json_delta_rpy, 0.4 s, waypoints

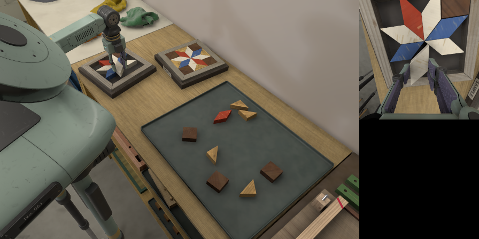R 657 289 80, 0 1 -100, 95 -31 0, 38. Base. Camera -35 -512 882, 54 36 -76, 55 -83 -1

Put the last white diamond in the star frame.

{"arm": {"position": {"x": -1.5, "y": -1.0, "z": -3.4}, "rotation": {"roll": 0.0, "pitch": 0.0, "yaw": -2.0}, "grip": 0.00}, "base": {"forward": 0.1, "left": -0.2, "turn_left": 0.0}}
